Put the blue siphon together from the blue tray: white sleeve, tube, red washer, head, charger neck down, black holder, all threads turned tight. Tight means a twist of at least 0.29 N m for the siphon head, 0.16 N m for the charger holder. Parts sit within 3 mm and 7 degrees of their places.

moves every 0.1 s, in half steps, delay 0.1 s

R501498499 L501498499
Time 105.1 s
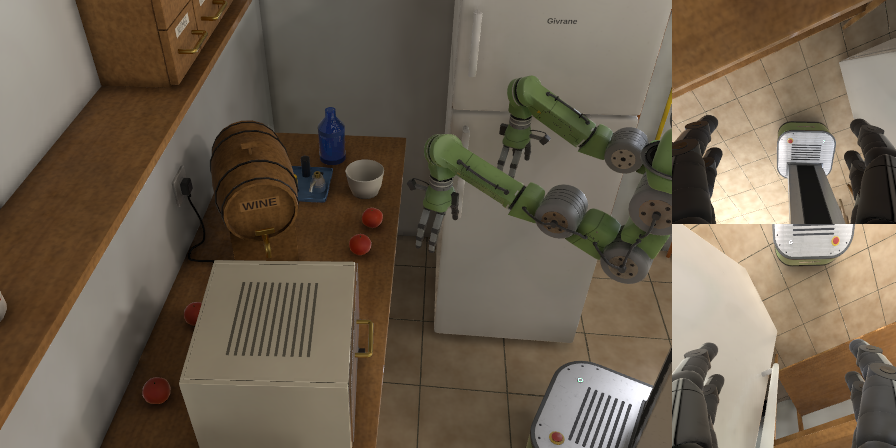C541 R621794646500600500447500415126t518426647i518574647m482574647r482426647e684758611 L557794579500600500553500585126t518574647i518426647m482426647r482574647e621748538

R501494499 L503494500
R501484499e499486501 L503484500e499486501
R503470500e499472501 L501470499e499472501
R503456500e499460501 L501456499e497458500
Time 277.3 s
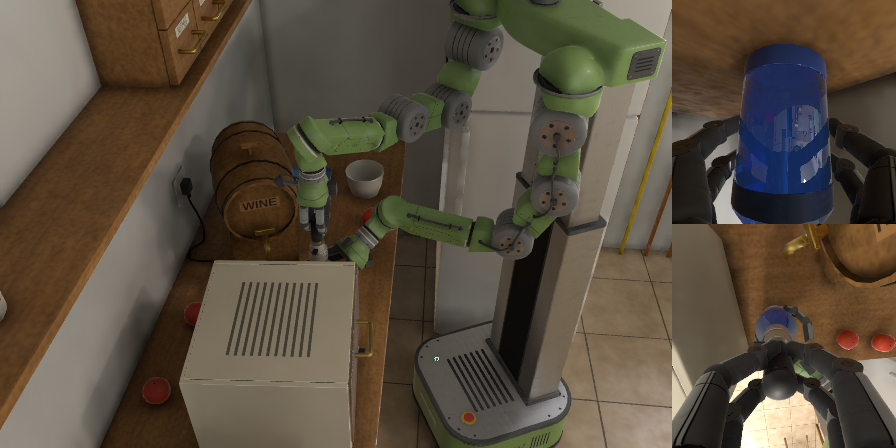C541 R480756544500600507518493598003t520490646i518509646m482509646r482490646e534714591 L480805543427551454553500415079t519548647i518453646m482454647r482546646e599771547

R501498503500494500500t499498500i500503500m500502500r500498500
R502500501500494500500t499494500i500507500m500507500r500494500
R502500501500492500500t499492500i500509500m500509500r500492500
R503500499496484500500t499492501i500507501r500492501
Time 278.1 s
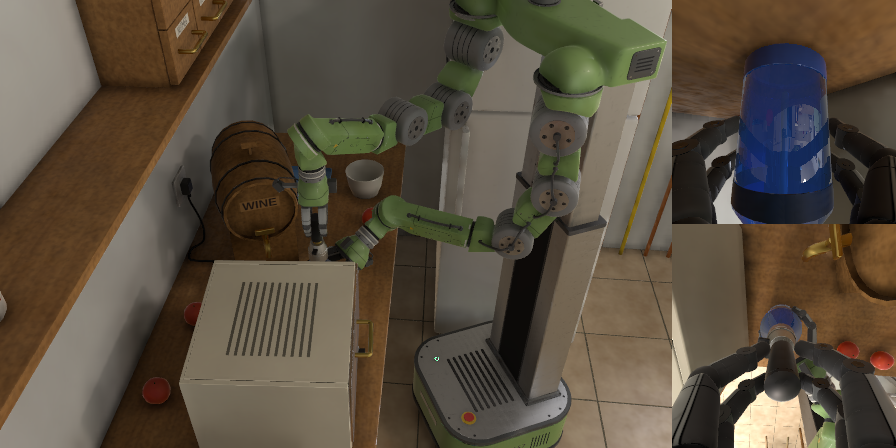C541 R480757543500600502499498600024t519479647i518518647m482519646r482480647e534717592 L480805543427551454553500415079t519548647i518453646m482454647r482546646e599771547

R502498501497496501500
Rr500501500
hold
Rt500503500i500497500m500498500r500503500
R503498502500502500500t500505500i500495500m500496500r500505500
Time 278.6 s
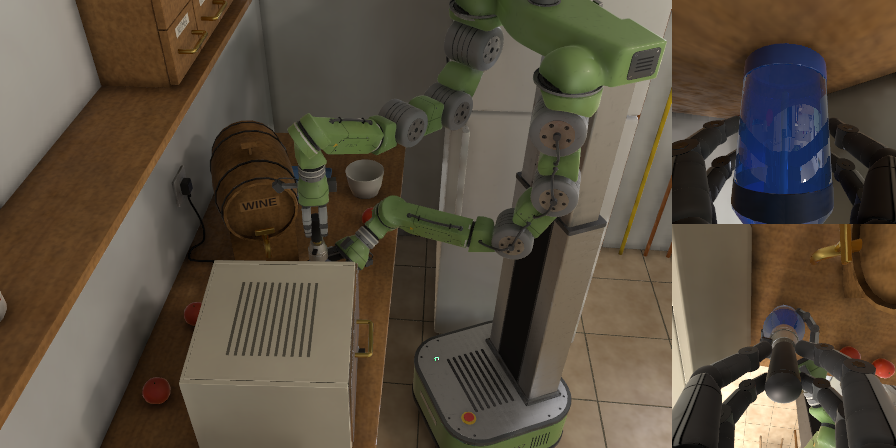C541 R479757543500600500495500600022t519481647i518519647m482519646r482481647e534719593 L480805543427551454553500415079t519548647i518453646m482454647r482546646e599771547

R503498502500504500500t500505500i500495500r500505500
R502500501500506500500t500505500i500495500m500496500r500505500
R502500501500506500500t500505500i500495500m500496500r500506500
R503498502500506500500t500505500i500495500m500496500r500506500
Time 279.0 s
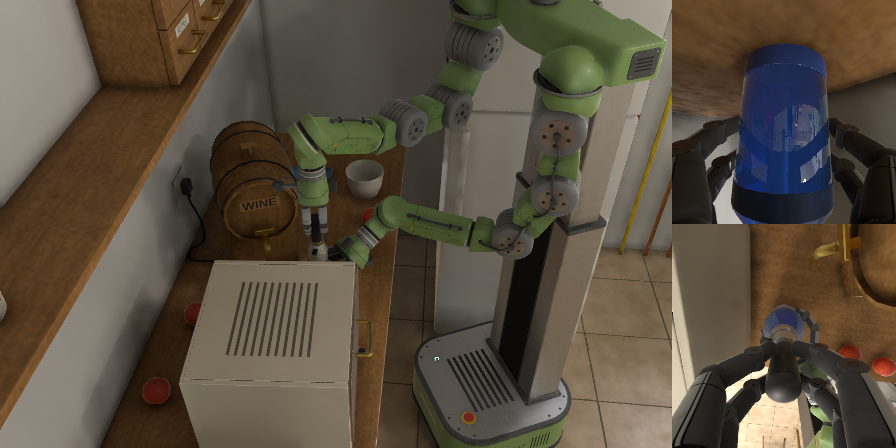C541 R479757543500600500497500600011t519487647i518514647m482515646r482486647e534719593 L480805543427551454553500415079t519548647i518453646m482454647r482546646e599771547

R503498502500514500500t500505500i500495500m500496500r500506500
R503498502500548500500t500501500i500494500m500496501r500506500
R502498501500584500500i500494499m500501500r500506499
R503500504500604500500t500511495i500486493m500487494r500515493
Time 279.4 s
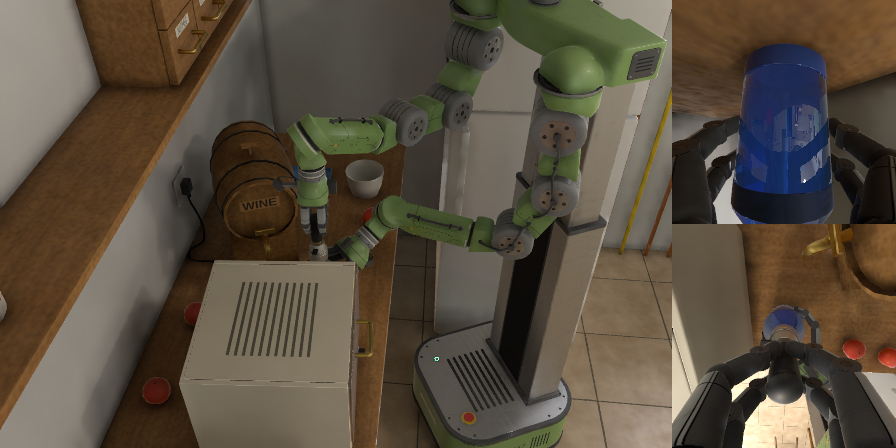C541 R480757543500600500513500599003t519491647i518509647m482512647r482491648e534718593 L480805543427551454553500415079t519548647i518453646m482454647r482546646e599771547

R503500504500610500500t500521489i500474484m500473485r500527483
R503498502500610500500t500527484i500465475m500464477r500536474
R502496501500610500500
R502494501499610502500i500467477m500471480r500533477e498488499 Lt499475497i501537494m501535493r501464492
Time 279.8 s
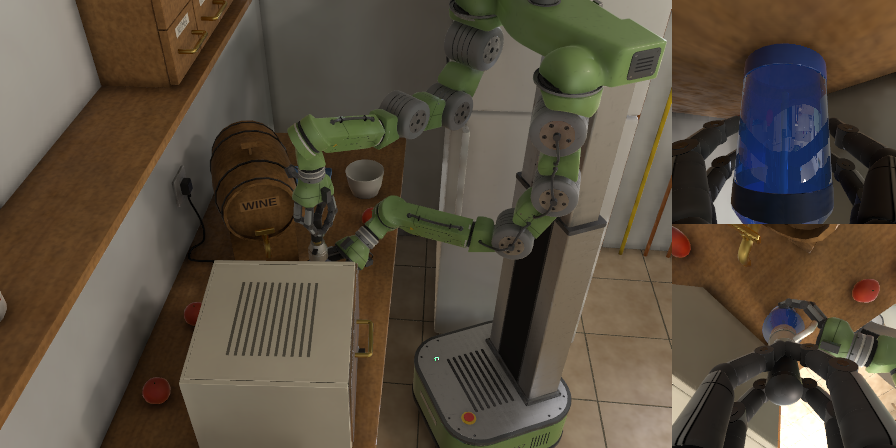C541 R480758543500600500578500562000t520497644i518505645m482504644r482496645e535713594 L480805543427551454553500415079t519548647i518453646m482454647r482546646e599771547

R502494501499610502500e497502498 Le500502500
R502494501500608500500t498521487e497500498
R501494503500610500500e497496498
R501496503500610500500m500471480e497498498
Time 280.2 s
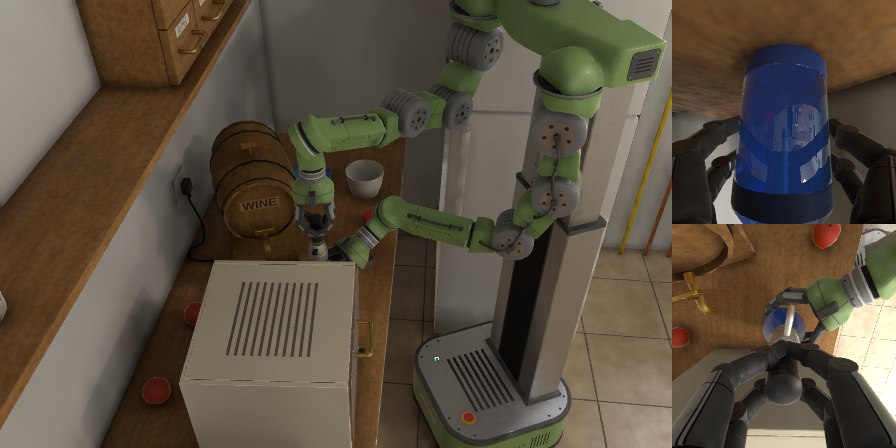C541 R480758543500600501599500489000t520498644i518505645m482504644r482497645e535712594 L480805543427551454553500415079t518548647i518453646m482454647r482546646e599771547

R501496503500610500500e496498500
R502496501498610499500e496498500
R502496501497610501500i500466476e497500501
R503496502499610502500e500500500
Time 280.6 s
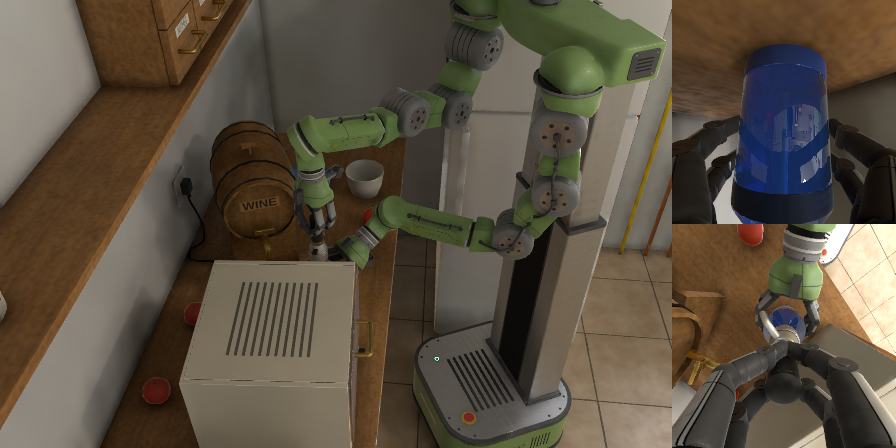C541 R479758543501600501563500422000t520499644i518506645m482503644r482497645e535712594 L480805543427551454553500415079t518548647i518453646m482454647r482546646e599771547

R503496502500610500500e500498500
R503496502500610500500i500465476e498498499
R503496504500610500500e499500502
R503496502499610502500t498521486e497502501
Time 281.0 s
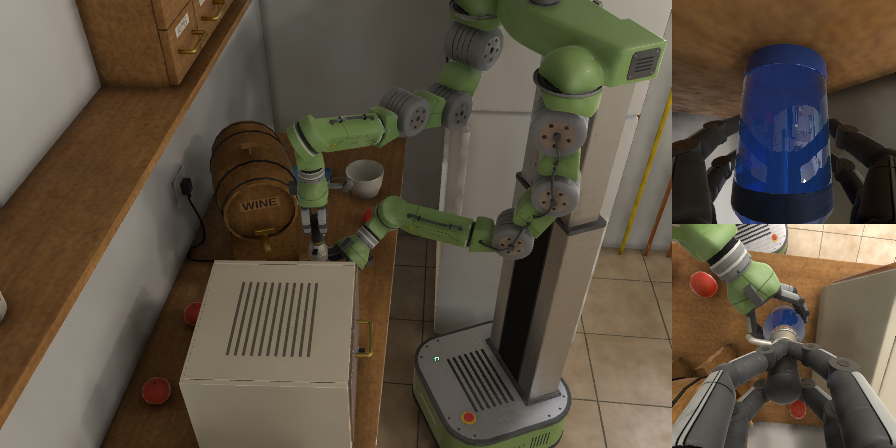C541 R480758543501600500489501401000t520499644i518506646m482503644r482497645e535712594 L480805543427551454553500415079t518548647i518453646m482454647r482546646e599771547

R502496501499610502500r500533476e500500500
R502496501500608500500e498500499
R503496502500610500500i500464475e497498498
R503496502500610500500e498498499
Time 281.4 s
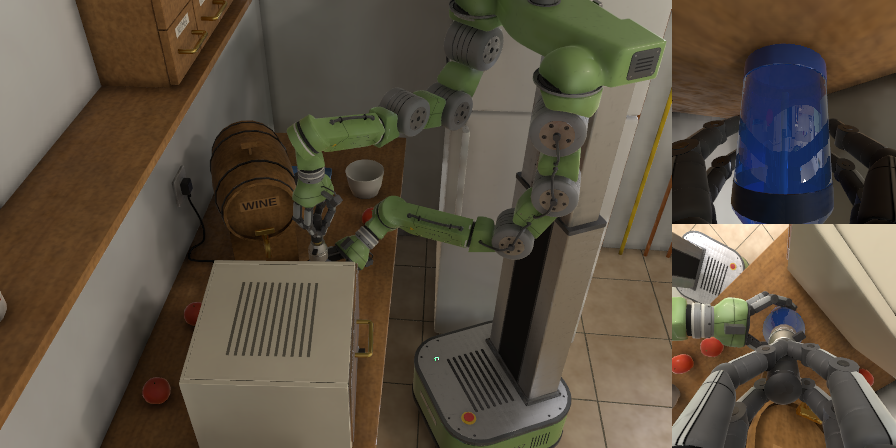C541 R479758543501600500422500437000t521498645i518507646m482503644r482497645e535712594 L480805543427551454553500415079t518548647i518453646m482454647r482546646e599771547

R503496502500610500500e500498500
R503496502500610500500e500500500
R502496501500610500500e498500499
R502496501500610500500e499498497
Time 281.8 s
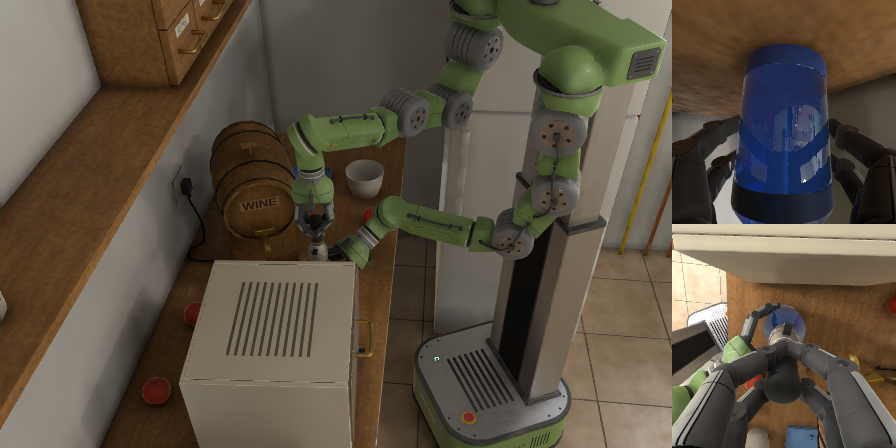C541 R479758543501600500401501511000t520499644i518506646m482503644r482497645e535712594 L480805543427551454553500415079t518548647i518453646m482454647r482546646e599771547

R503496502500610500500e499496497
R504496500502610501500e499496497
R503496499502602501500
R502496501500566500500
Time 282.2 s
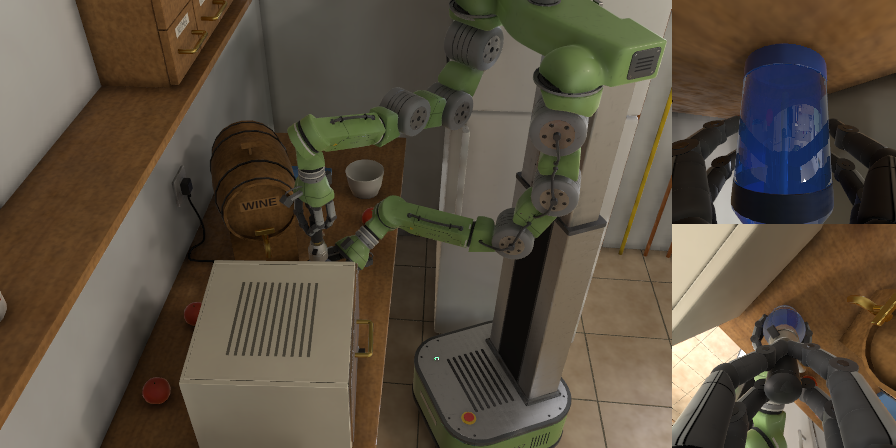C541 R480758543500600500437500578000t521498644i518507647m482503644r482497645e535712594 L480805543427551454553500415079t518548647i518453646m482454647r482546646e599771547

hold
R502496501500506500500
hold
Rt498516491i500470482m500478487r500526484
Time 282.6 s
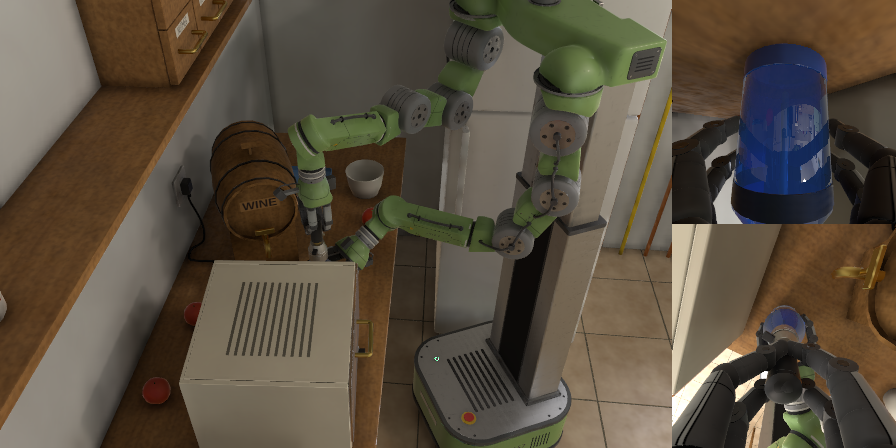C541 R479758543500600500463500593000t521498644i518507647m482503644r482497645e536710595 L480805543427551454553500415079t518548647i518453646m482454647r482546646e599771547

R503496502500498500500t498514492i500473484m500481489r500523486
R502496501500496500500t499506496i500482490m500489494r500515491
R502496501500494500500t499493500i500499497m500504500r500498498
R502496501500494500500t499483502i500511500m500515503r500486501
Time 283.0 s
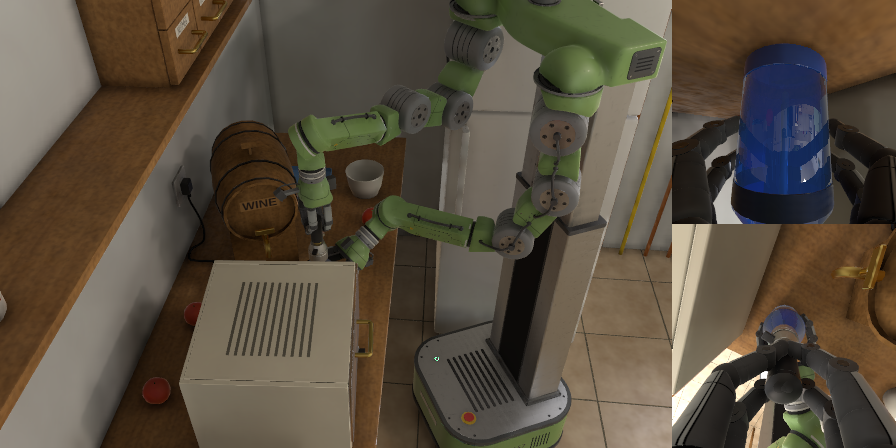C541 R480758543500600500462500593000t521499644i518506646m482503644r482497645e536710594 L480805543427551454553500415079t518548647i518453646m482454647r482546646e599771547

R502496501500488500500t499482503i500514501m500517503r500484502
R503496502500452500500t498485502i500514501m500517503r500484502
R502496505500414500500t499495501i500510501m500515503r500492501e493522496 Le499500502
R500498504500394500500t499500500m500513502r500499500
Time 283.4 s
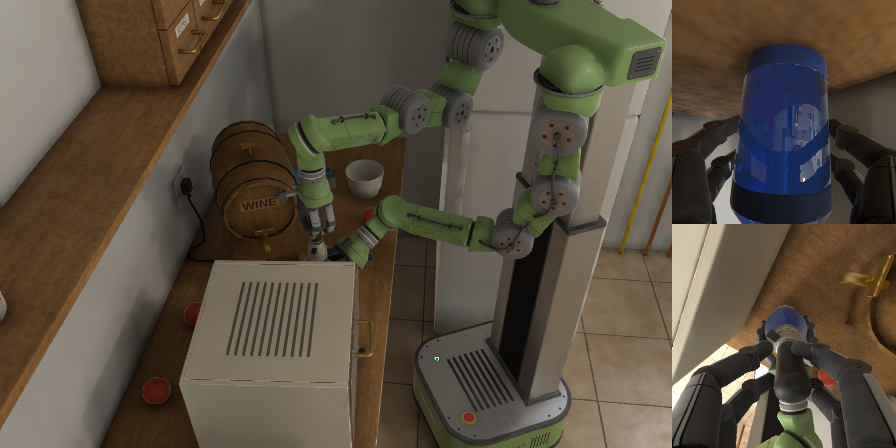C541 R480758542500600500448500586021t519480646i518517646m482514645r482482647e535711594 L480805543427551454553499415079t518548647i518453646m482454647r482545646e598771547

R501500503500392500500t500502500i500499500m500501500
R503498504500392500500i500497500m500496499
R503498504500390500500e495504497
R503498502500390500500i500498500m500496500
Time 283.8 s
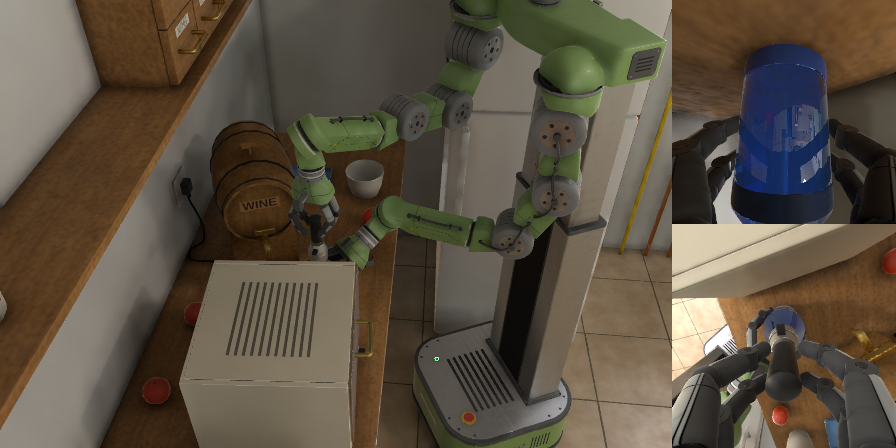C541 R479757543500600500403500526025t519480647i518521647m482523647r482481647e534715594 L480805543427551454553500415079t518548647i518453646m482454647r482546646e599771547

R503498502500390500500m500498500e496500495
R503500502500390500500e498496499 Le499500502
R503498504500390500500
R501498503500390500500e497498498 Le500504500
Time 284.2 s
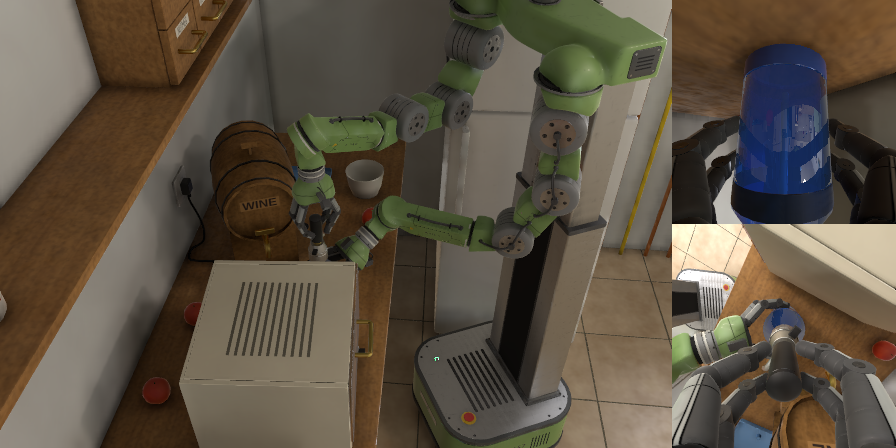C541 R480757543500600500414500450023t519481647i518519647m482519647r482481646e534715594 L480805543427551454553500415079t518548647i518453646m482454647r482546646e599770547

R502498501500390500500e495498497
R503498502500390500500e497496498
R503498502500390500500e497498498
R503498502500390500500e497498498
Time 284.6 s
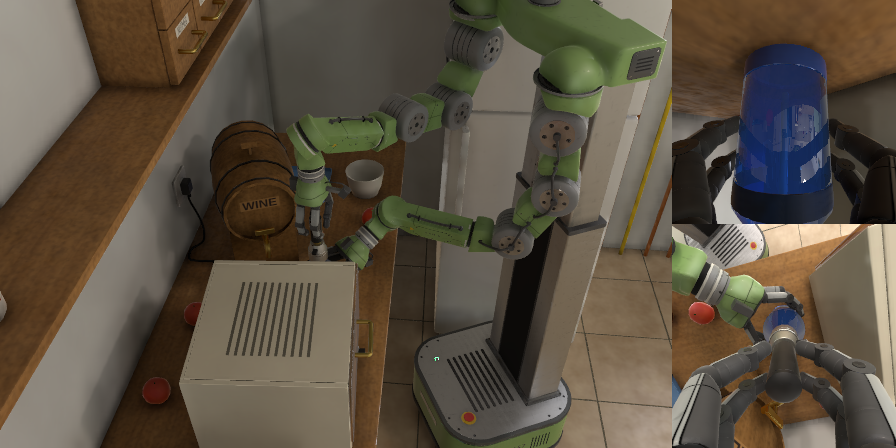C541 R479757543501600500475500403023t519481647i518519647m482519647r482481646e534715593 L480805543427551454553500415079t518548647i518453646m482454647r482546646e599771547

R503498502500390500500e497500498
R502496501500390500500e497498498
R501498503500390500500e497498498
R503500504500390500500e498500499
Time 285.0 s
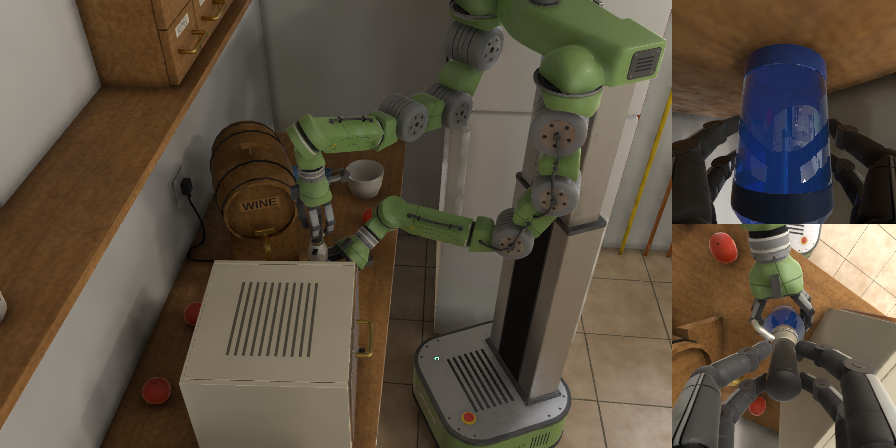C541 R480757543501600500551500414023t519481647i518519647m482519647r482481646e534715593 L480805543427551454553500415079t518548647i518453646m482454647r482546646e599771547

R503500502499390502500e498502499
R503498502499390502500e498500499
R503496502500392500500e497500498
R503498502500390500500e497500498
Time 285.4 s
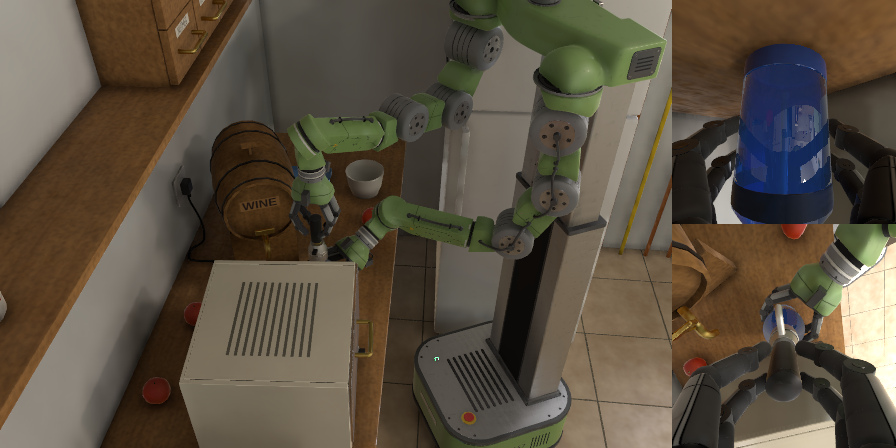C541 R479757543500600500597500476023t519481647i518519647m482519647r482481646e534715593 L480805543427551454553500415079t518548647i518453646m482454647r482546646e599771547

R501500503500390500500e498500499
R501498503499390502500e498500499
R503498504500390500500e498502499
R503498502500390500500e498502499
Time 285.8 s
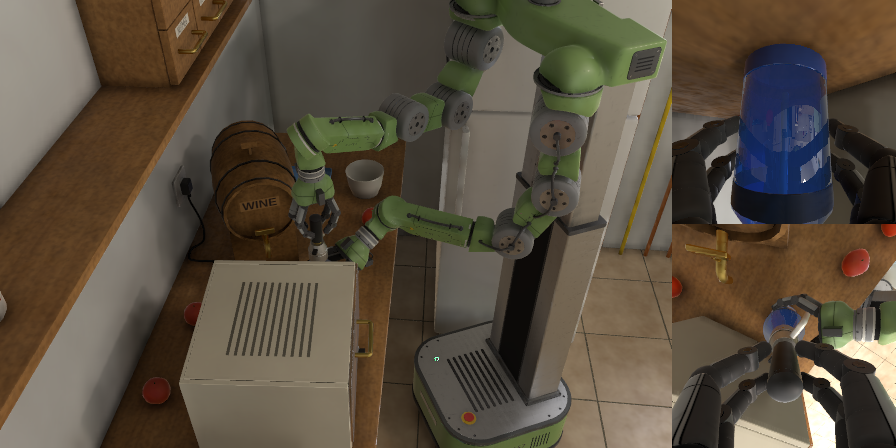C541 R479757543500600500586500551023t519481647i518519647m482519647r482481646e534715593 L480805543427551454553500415079t518548647i518453646m482454647r482546646e599771547

R503498502500390500500
R503498502499390502500
R503498502500398500500
R503500502500434500500
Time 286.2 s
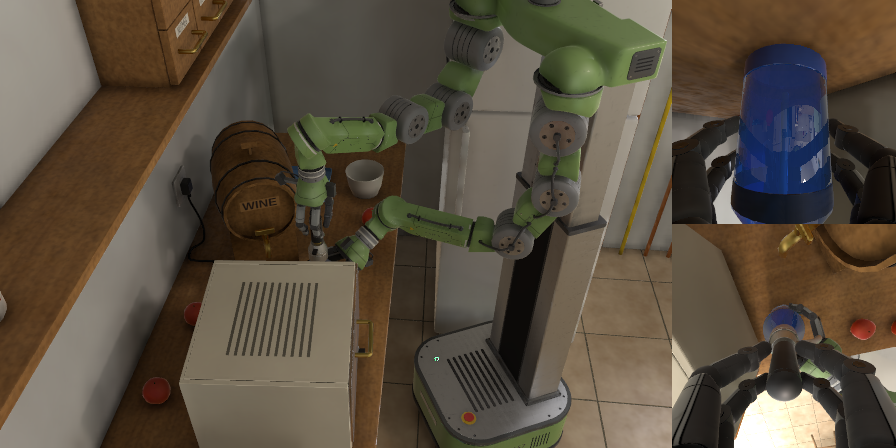C541 R479757543499600500524500597023t519481647i518519647m482519647r482481646e534717593 L480805543427551454553500415079t518548647i518453646m482454647r482546646e599771547

R502498501500474500500
hold
hold
R503498504500504500500t500503500i500497500m500497500r500503500
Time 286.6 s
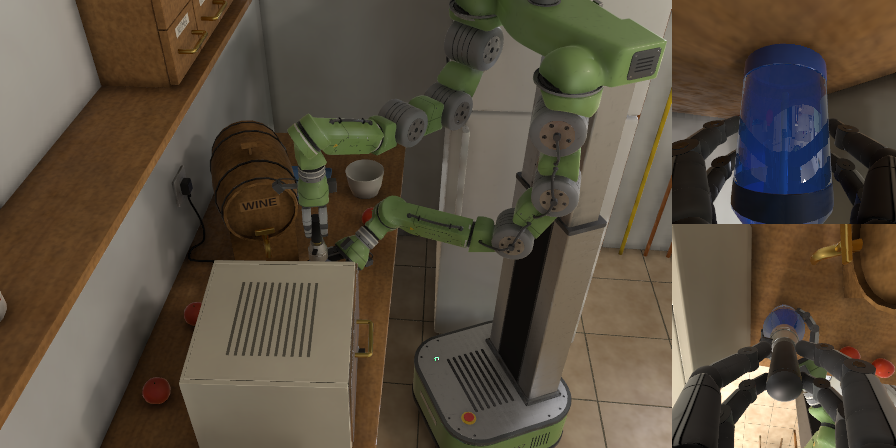C541 R479757543500600500495500600023t519481647i518519647m482519647r482481646e534719593 L480805543427551454553500415079t518548647i518453646m482454647r482546646e599771547

R503498504500506500500t500505500i500495500m500495500r500505500
R503498504500506500500t500505500i500495500m500495500
R503500504500506500500t500505500i500495500m500495500r500505500
R502498501500506500500t500505500i500495500m500495500r500505500
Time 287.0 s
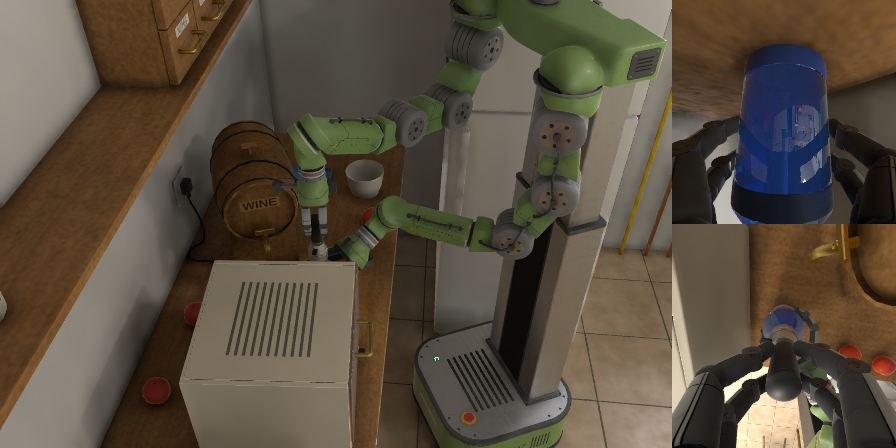C541 R479757543500600500498500600014t519485647i518515647m482515647r482485647e534718593 L480805543427551454553500415079t518548647i518453646m482454647r482546646e599771547

R502498501500514500500t500505500i500494500m500495500r500505500
R503498502499548502500t500505500i500494500m500495500r500505500
R503498502499584502500t500501500i500494500m500499500r500499500
R503498504500604500500t500505498i500493497m500492497r500507497
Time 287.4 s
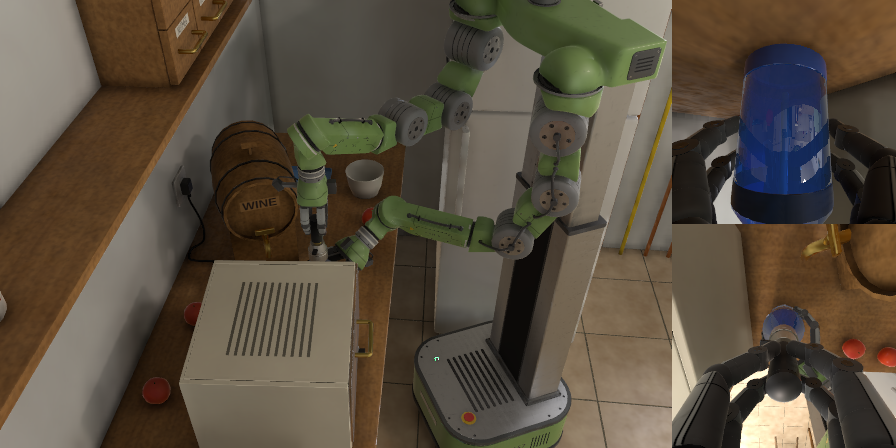C541 R479757543500600500514500599004t519490647i518510647m482511647r482489647e534718593 L480805543427551454553500415079t518548647i518453646m482454647r482546646e599771547

R503500504500608500500t500514493i500480489m500479489r500520490
R502498501500610500500t500523487i500470479m500467479r500532480
R502498501500610500500t500524485i500467476m500465476r500535477e499484502
R502496501499610502500i500467477e497492501
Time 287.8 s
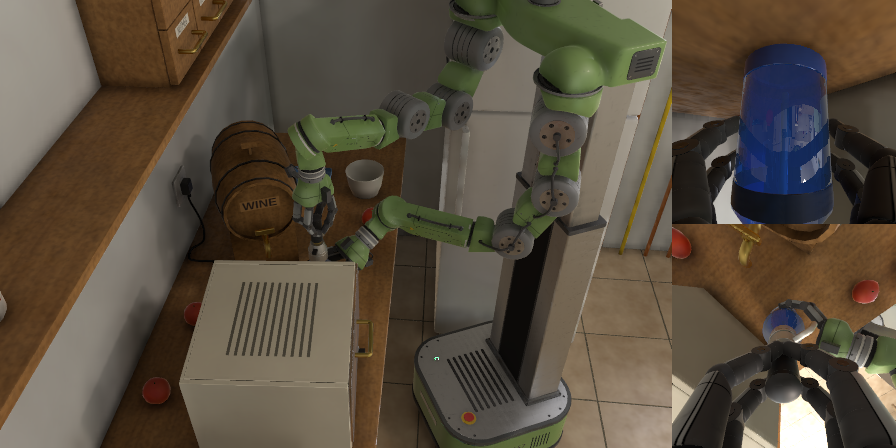C541 R480758543500600501578500562000t519494645i518505645m482507645r482493645e535713594 L480805543427551454553500415079t518548647i518453646m482454647r482546646e599771547

R501496503499610502500e497498498
R501496503500610500500e497498498
R501496503500610500500
R502496501500610500500e497498498 Le501500498
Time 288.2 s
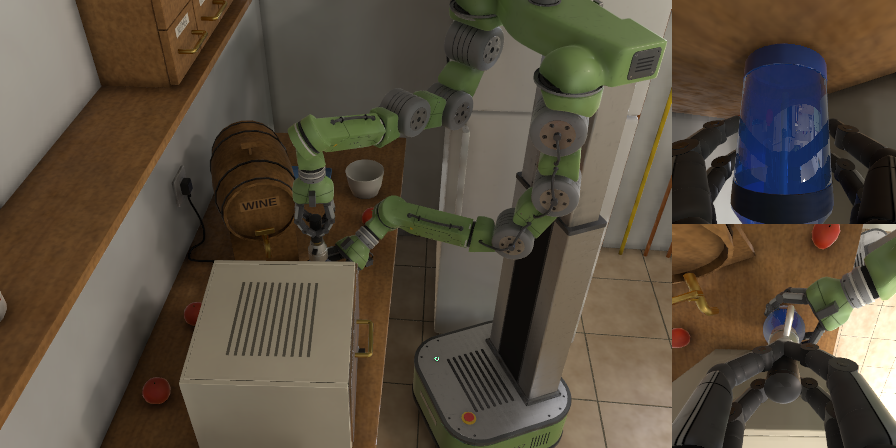C541 R480758543500600501599500489000t520495645i518505645m482506645r482493645e535712594 L480805543427551454553500415079t518548647i518453646m482454647r482546646e599771547

R501496503500610500500e497504498
R501496503500610500500e497502498
R501496503500610500500e498498499
R501496503500610500500e498498499
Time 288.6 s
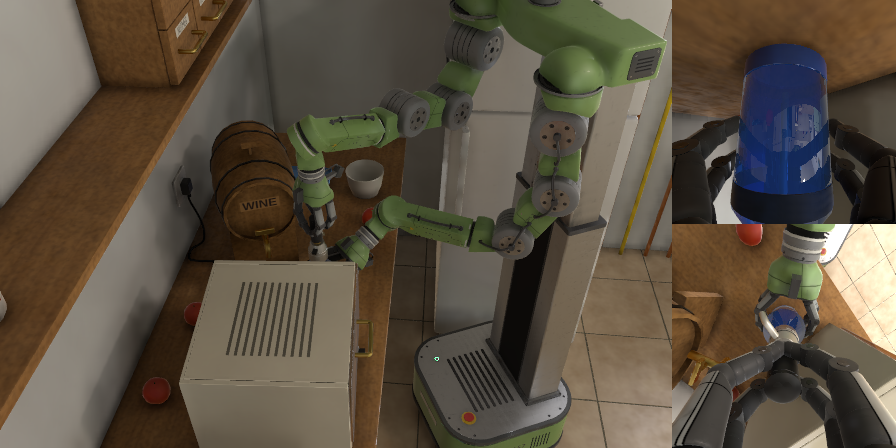C541 R479758543500600501562500422000t520495645i518505645m482506645r482493645e535712594 L480805543427551454553500415079t518548647i518453646m482454647r482546646e599771547

R503496502500610500500e498498499
R503496502500608500500e498498499
R502496501499610502500e498500499
R501496503499610502500e496500500
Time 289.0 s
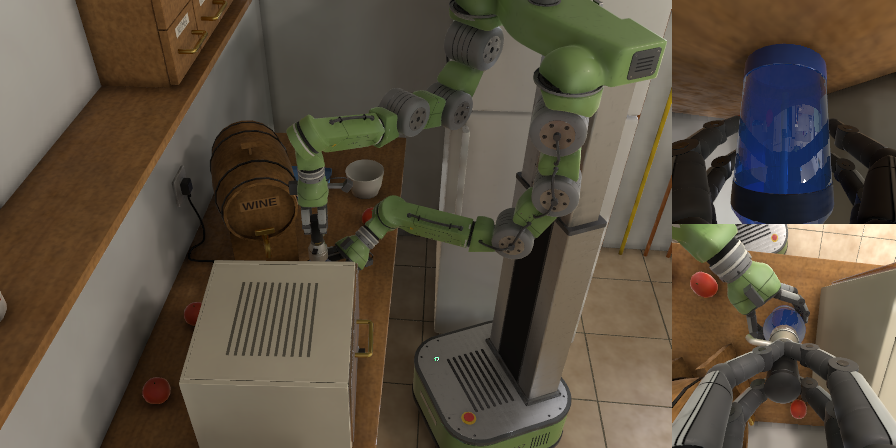C541 R480758543501600500489501401000t520495645i518505645m482506645r482493645e535712594 L480805543427551454553500415079t518548647i518453646m482454647r482546646e599771547

R503496504500610500500e496498500
R503496504500610500500m500468478e497498501
R503496504500610500500e498500499
R503496502499610502500
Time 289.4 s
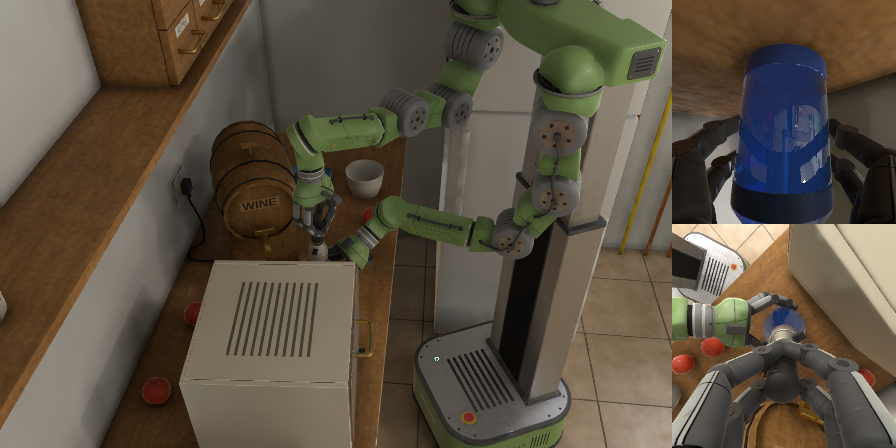C541 R479758543501600500422501438000t520495645i518505645m482505645r482493645e535712594 L480805543427551454553500415079t518548647i518453646m482454647r482546646e599771547

R503496502499610502500e500496500
R503496502500610500500e497504498 Le497502501
R503496502500610500500e495504497
R502496501500610500500e498498499
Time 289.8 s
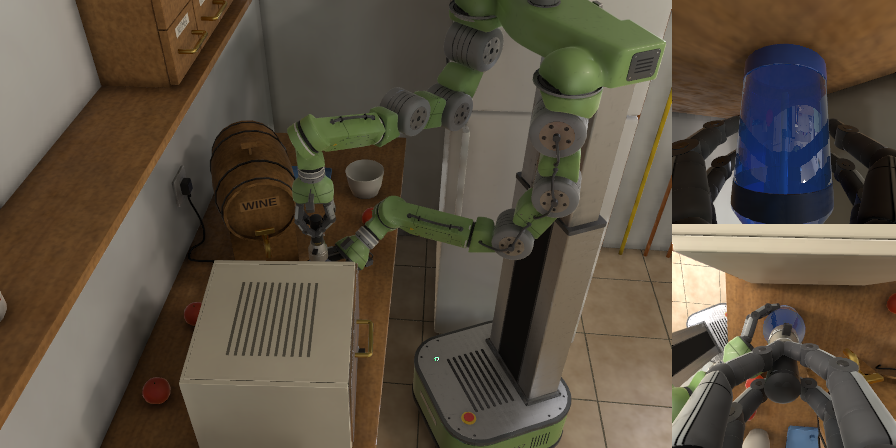C541 R479758543500600499401500512000t520495645i518505645m482505645r482493645e535712595 L480805543427551454553500415079t518548647i518453646m482454647r482546646e599771547

R503496502500610500500e498496499
R503496502500610500500e497496498
R503496502502602501500
R503496502502566501500
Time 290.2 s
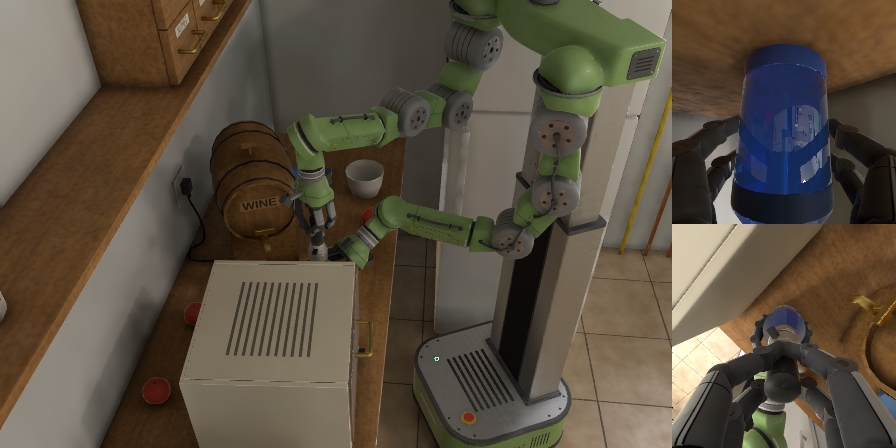C541 R479758543500600499438501578000t520495645i518505645m482505645r482493645e535712595 L480805543427551454553500415079t518548647i518453646m482454647r482546646e599771547

hold
R502496501500504500500t499520488i500470480m500471481r500530481
Rt499515492i500476486m500477487r500524487
Ri500477486r500523487
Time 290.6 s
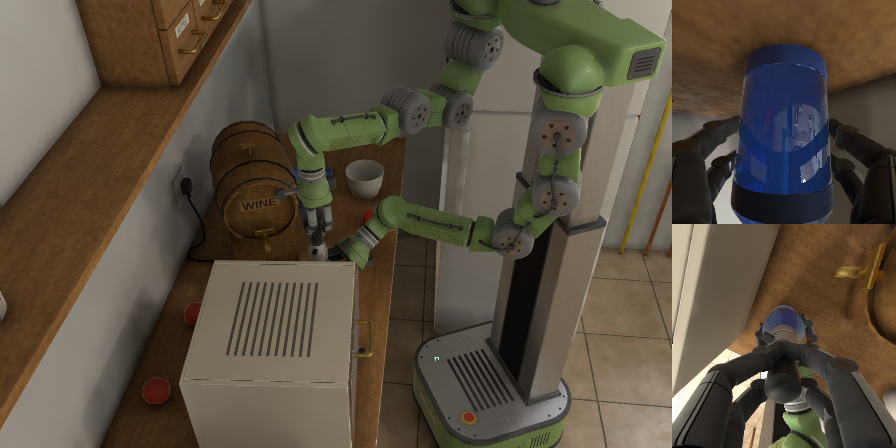C541 R479758543500600500463500593000t520495645i518505645m482505645r482493645e536710595 L480805543427551454553500415079t518548647i518453646m482454647r482546646e599771547

R503496502500498500500t499508495i500485491m500485491r500516491 Lt501476497i499537494m499535493r499464492
R502496501500496500500t499496499i500501498m500501498r500500498 Li499537494m499535493r499464493
R502496501500494500500t499488501i500512501m500512501r500489501 Li499537494m499535493r499464493
R502496501500486500500t499488502i500515502m500513502r500488502 Li499537494m499535493r499464493
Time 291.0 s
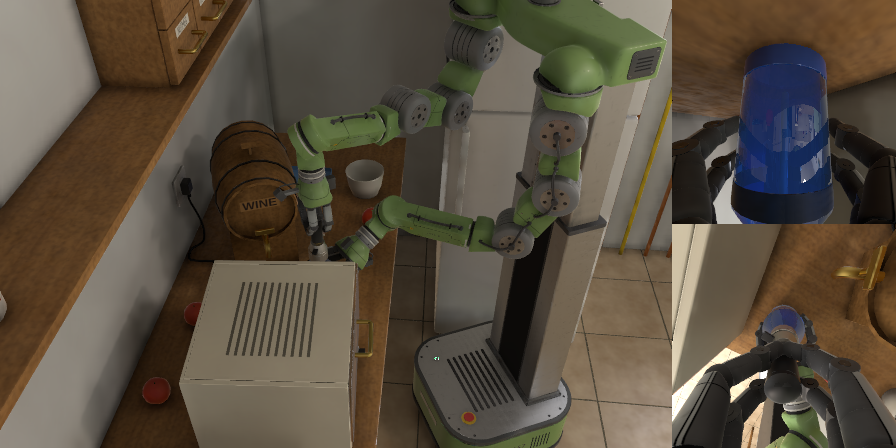C541 R479758543500600500461500592000t519492644i518506645m482508645r482491645e536710595 L480805543427551454553500415079t519548647i518453646m482454647r482546646e599771547

R503496502500452500500t499490502i500515502m500513502r500488502 Li499537494m499535493r499464492
R503498502500416500500t500496501i500507501m500506501r500494501e495522497 Li499537494m499535493r499463492e499500502
R503498502500394500500i500501500m500501500r500499500
R503500502500390500500
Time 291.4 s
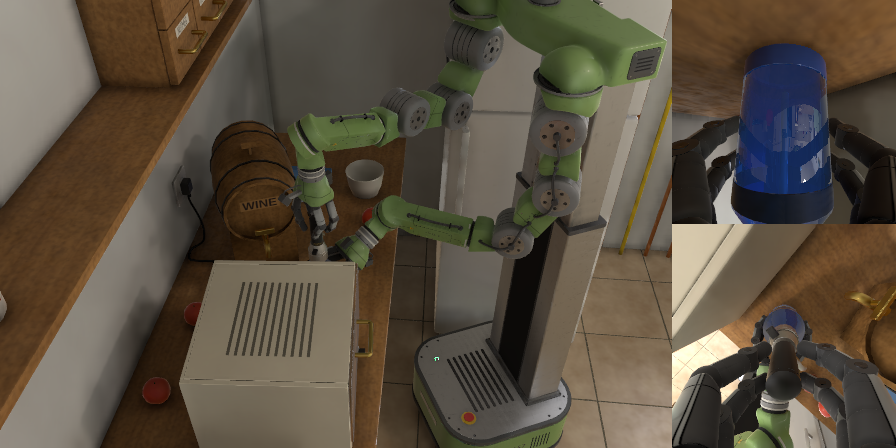C541 R479757543500600500427500569024t518481647i518521647m482521647r482480647e535712594 L480805543427551454553500415079t519548647i518453646m482454647r482546646e599770547

R502500501500390500500
R502500501500390500500i500499500m500499500e493508496
R502498501500390500500e497500498
R503498502500392500500
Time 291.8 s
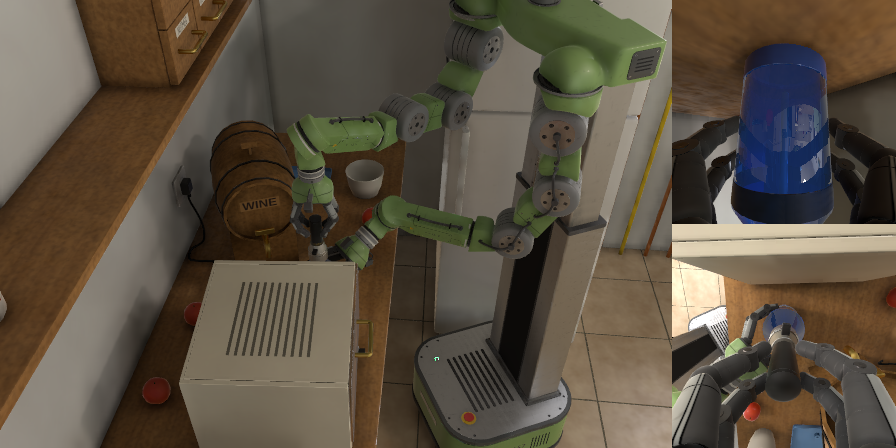C541 R479758543500600500400500496023t519481647i518520646m482519647r482480647e534716594 L480805543427551454553500415079t519548647i518453646m482454647r482546646e599770547

R503498502500390500500e498496499 Le500502500
R503498502500390500500
R502498501500390500500e495496497
R502498501500390500500e495498497
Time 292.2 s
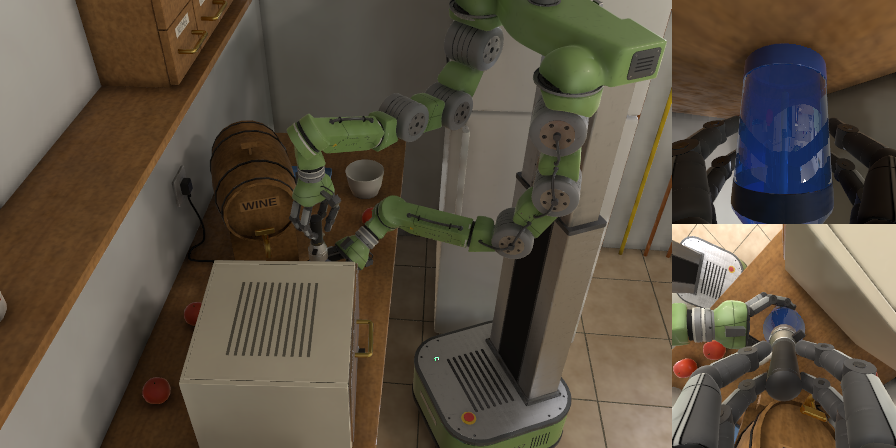C541 R479757543500600500432500427023t519481647i518519646m482519647r482480647e534715594 L480805543427551454553500415079t519548647i518453646m482454647r482546646e599771547

R502498501500390500500e497496498
R503498502500390500500e497498498
R503498502500390500500
R503498502500390500500e498500499 Le500502500
